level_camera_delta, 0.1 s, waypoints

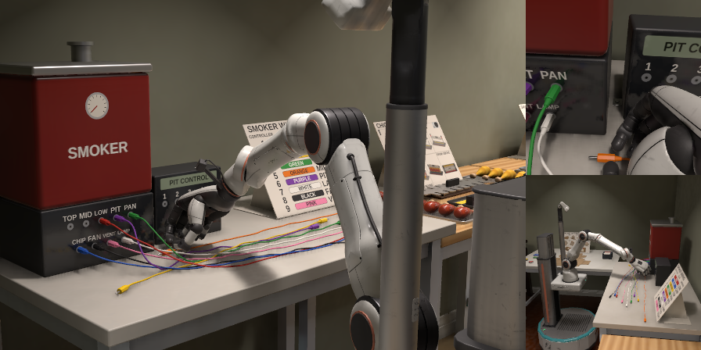R -220 505 1726, -45 85 -26, -49 1 87, 6, tips 24 47 155, 25 87 157, 9 62 105, -14 57 94, -30 55 85. Base. Camera 522, 0 18 98, 100 0 0

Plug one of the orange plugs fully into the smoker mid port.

R495506503500500500501t500500500i500501500m500499499r500500500l500501499 B500499500
